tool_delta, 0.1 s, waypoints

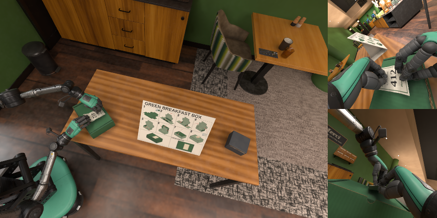R -401 958 444, 51 41 75, 40 -89 22, 0, tips 15 41 124, 22 51 126, 4 58 125, -13 56 121, -27 52 110. L -346 964 494, 20 98 -7, -91 21 35, 0, tips 15 -41 124, 21 -51 125, 4 -49 125, -13 -51 122, -27 -53 109. Base. Camera 1065, 8 87 48, 100 -9 0

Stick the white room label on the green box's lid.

R500501501500501500501t501504499i499496498m500499500r501501499l500500500 L500503513500500499501t500497499i500503499m500501499r500499500l500500500 B500500500
